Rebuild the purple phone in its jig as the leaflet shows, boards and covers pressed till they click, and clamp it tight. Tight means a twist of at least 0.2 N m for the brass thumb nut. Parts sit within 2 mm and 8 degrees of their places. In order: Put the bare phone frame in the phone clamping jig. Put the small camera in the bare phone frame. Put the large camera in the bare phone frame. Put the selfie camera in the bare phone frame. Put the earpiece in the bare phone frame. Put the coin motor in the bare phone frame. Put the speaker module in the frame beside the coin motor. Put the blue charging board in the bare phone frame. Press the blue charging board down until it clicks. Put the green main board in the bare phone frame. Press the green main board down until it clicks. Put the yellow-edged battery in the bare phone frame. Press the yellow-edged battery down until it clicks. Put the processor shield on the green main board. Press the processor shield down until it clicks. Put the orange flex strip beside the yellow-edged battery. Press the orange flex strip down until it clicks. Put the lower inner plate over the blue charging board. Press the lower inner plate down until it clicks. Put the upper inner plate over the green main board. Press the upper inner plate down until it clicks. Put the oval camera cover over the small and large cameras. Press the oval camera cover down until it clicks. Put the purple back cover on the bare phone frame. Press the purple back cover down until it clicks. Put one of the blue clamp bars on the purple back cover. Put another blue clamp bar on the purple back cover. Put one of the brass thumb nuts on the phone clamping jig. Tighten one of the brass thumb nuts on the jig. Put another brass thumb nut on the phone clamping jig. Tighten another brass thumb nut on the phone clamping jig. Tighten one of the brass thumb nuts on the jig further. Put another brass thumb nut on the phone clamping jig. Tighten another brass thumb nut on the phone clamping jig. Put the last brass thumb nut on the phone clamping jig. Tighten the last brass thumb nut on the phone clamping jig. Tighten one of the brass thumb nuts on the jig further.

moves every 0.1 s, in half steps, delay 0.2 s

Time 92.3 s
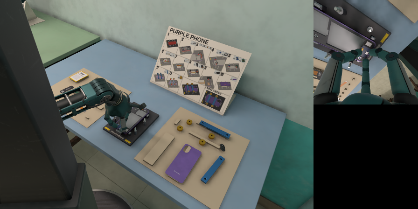C543 R474668400501600502443502418022t500480653i517510653m483510653e410607347

R500494500t500503500i497498500m503498500
R502496501t500506500i495497500m505497500
R503500503
R503500503498500501500t500506500i495497500m505497500
R503500505t500506500i495497500m505497500
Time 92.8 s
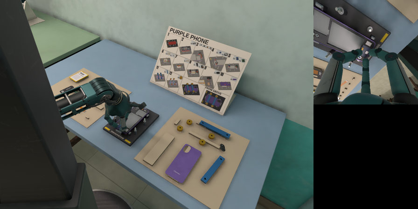C543 R474668400501600502443502418015t500484653i514508653m486508653e410607347

R503502505t500506500i495497500m505497500
R503502503498500499500t500506499i494497499m505497499
R501504502t500506499i495497499m505497499
R499508502t500504498i495497497m505497497
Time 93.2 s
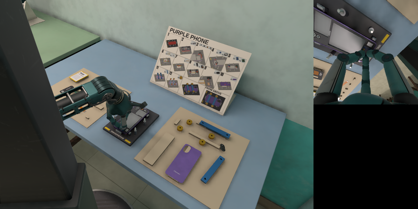C543 R475668401500600500443500418002t500491653i508505653m492505653e412607348

R500514500t500504498i494497497m506497497
R500516500t500505498
R500518500
R499520502i495497498
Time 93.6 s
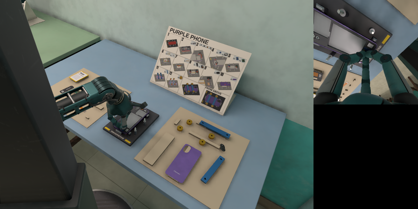C543 R475669401501600500443500418000t500492653i506504652m493504653e412607348

hold
R499516502t500504498
R499508502t500502498i497498499m504498498
R499494502t500499499i501500500m500500499
